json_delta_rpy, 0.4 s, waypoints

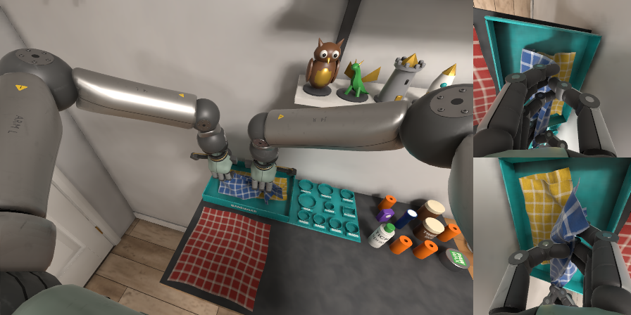R 608 81 97, 35 0 -94, -93 -9 -35, 0, tips 0 13 119, 23 24 147, 0 11 140, -23 18 146. L 597 217 103, 36 0 -93, 93 9 36, 0, tips 0 3 143, 23 1 143, 0 -12 148, -23 2 143. Base. Camera 135 27 651, 69 22 -69, 31 -95 0

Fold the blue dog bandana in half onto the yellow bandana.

{"right": {"position": {"x": 9.8, "y": 0.6, "z": -6.1}, "rotation": {"roll": 0.6, "pitch": -0.7, "yaw": -0.7}, "thumb": {"thumb_x": 0.0, "thumb_y": 2.0, "thumb_z": -2.5}, "index": {"index_x": 0.0, "index_y": -0.1, "index_z": -0.1}, "middle": {"middle_x": 0.0, "middle_y": -8.9, "middle_z": -2.9}, "ring": {"ring_x": 0.0, "ring_y": 0.1, "ring_z": 0.0}}, "left": {"position": {"x": 11.7, "y": 1.2, "z": -6.5}, "rotation": {"roll": 0.5, "pitch": -0.5, "yaw": -0.9}, "thumb": {"thumb_x": 0.0, "thumb_y": -10.9, "thumb_z": -6.0}, "index": {"index_x": 0.0, "index_y": 0.1, "index_z": 0.0}, "middle": {"middle_x": 0.0, "middle_y": 14.2, "middle_z": -5.2}, "ring": {"ring_x": 0.0, "ring_y": -0.3, "ring_z": -0.5}}, "base": {"forward": 0.1, "left": 0.0, "turn_left": 0.0}}
